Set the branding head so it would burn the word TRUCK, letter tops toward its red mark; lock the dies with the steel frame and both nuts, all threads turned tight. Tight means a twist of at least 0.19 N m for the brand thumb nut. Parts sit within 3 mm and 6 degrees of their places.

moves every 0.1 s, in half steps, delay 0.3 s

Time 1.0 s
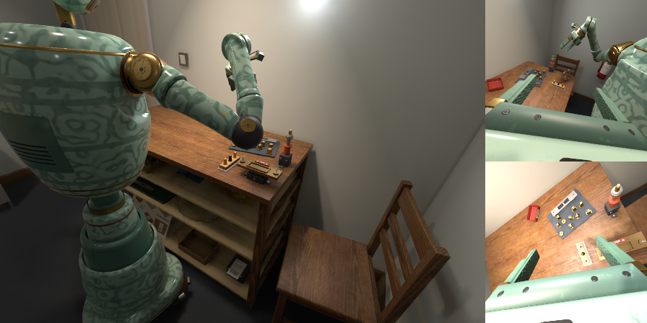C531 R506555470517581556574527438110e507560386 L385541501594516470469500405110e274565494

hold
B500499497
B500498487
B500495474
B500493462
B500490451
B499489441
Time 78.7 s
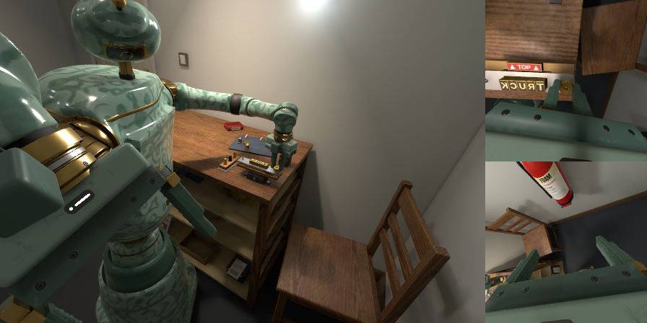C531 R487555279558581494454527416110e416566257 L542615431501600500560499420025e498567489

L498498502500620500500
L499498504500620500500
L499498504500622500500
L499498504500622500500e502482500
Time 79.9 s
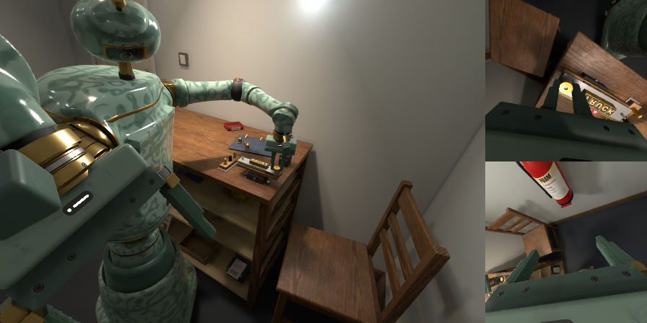C531 R487555279558581494454527416110e416566256 L541615430501600499410501543025e499552490

L503498505502614500500
L503498505502580500500
L505498505500538500510
L505498505500468500509
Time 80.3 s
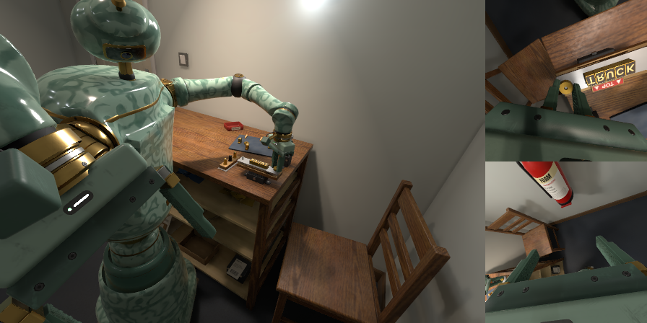C531 R487555279558581494454527416110e416566257 L541615431500600499476501597025e499548489

L500500502502410500500e500518502
L498500498502382500500
L498500498502376498500
L500498500500378498500
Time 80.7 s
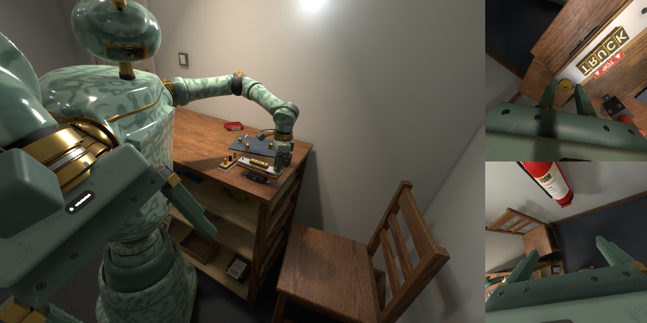C531 R488555279558581494454527416110e416566257 L542615431500600499483501598034e499549489

L498500502500378500500
L500498502500378500500
L498500500500378500500
L498500498500378498500
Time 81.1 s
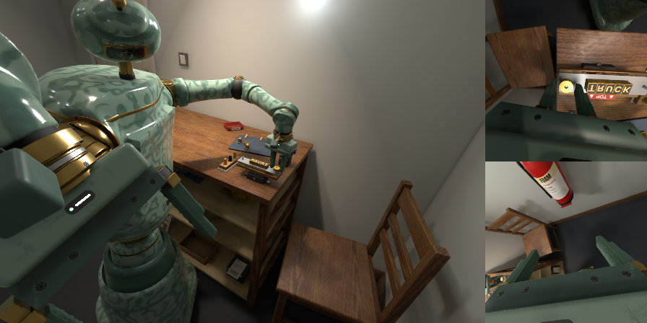C531 R487555279558581494454527416110e416566257 L542615431501600500412501548034e499553490

L498500500502376498500
L500498500502378500500e500526498
L500500498500378500500
L498500500500378498500
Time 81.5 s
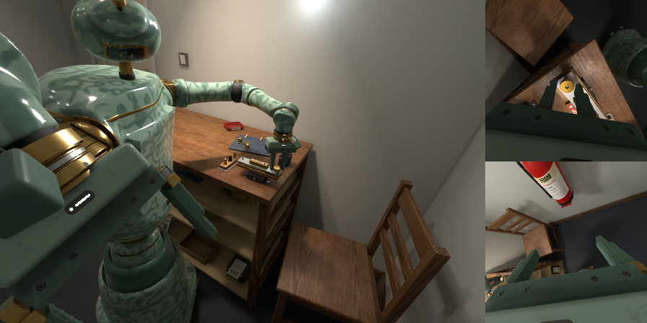C531 R487555279558581494454527416110e416566257 L542615431501600500408500461034e499557490

L498500500500376498500
L500500500500380500500
L500500500500380500500
L500500500502378500500
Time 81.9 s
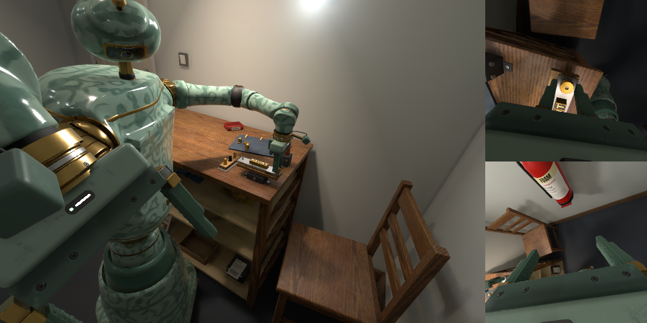C531 R487555279558581494454527416110e416566257 L542615431500600500463500407034e499562490

L498498500502378500500
L498500500500378500500
L498500498500378500500
L500500500500376500500e500510498
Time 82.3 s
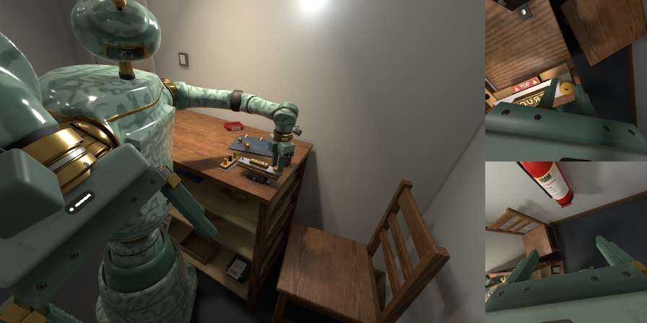C531 R487555279558581494454527416110e416566257 L542615431500600500558500419034e498568489

L500498500502378500500
L500498500502378498500e500502500
L498500498500378498500
L498500500500378500500
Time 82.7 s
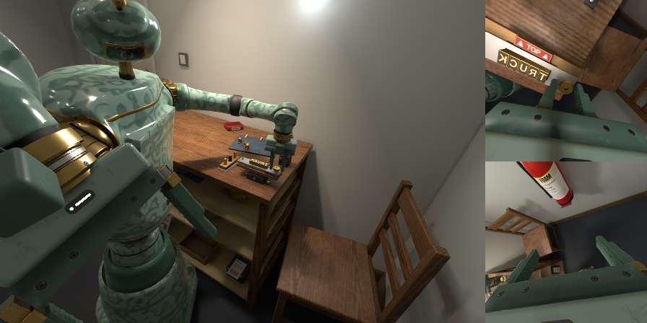C531 R487555279558581494454527416110e416566257 L542615431500600499600500495034e498571488

L498500500500386500500
L500500500500428500500
L500500500500472500500
hold
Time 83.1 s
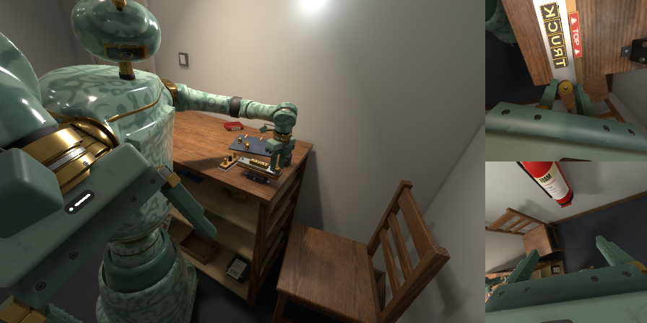C531 R487555279558581494454527416110e416566257 L542615431500600500567500574034e498575487

hold
L498498500500550500467
L498498500500596500500
L500498502500616500500
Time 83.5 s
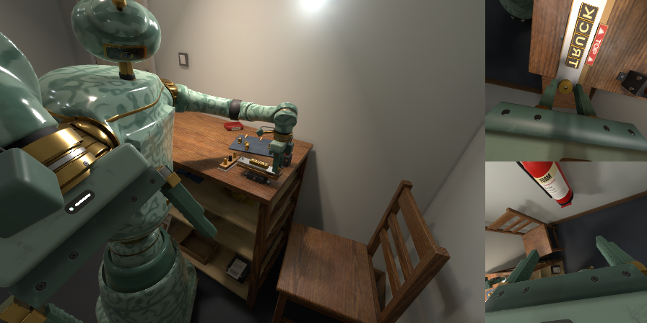C531 R487555279558581494454527416110e416566257 L542615431500600500549500587034e497575487

L500498502500620500500
L500498502500618500500
L500498502500618500500
L500498502500618500500
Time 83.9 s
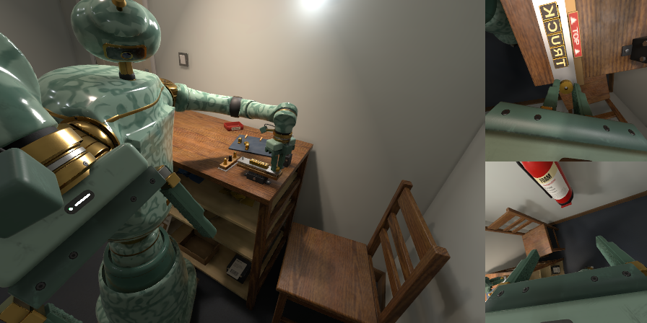C531 R487555279558581494454527416110e416566257 L541615431500600500592500538025e498570489

L500498502500618500500
L500498502500620500500
L500498502500618500500
L500498502500618500500
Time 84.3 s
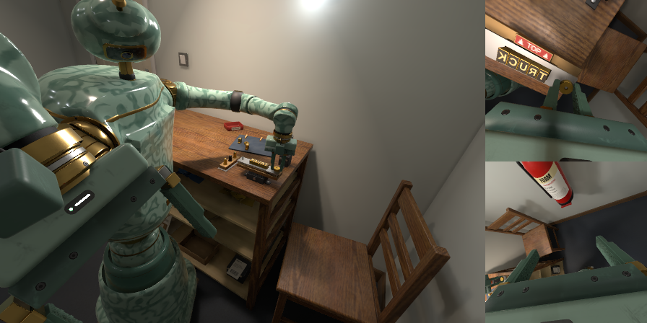C531 R487555279558581494454527416110e416566257 L541615431500600499589500455025e498564490

L500498502500620500500
L501498504500620500500
L501498504500618500500
L501498504500618500500
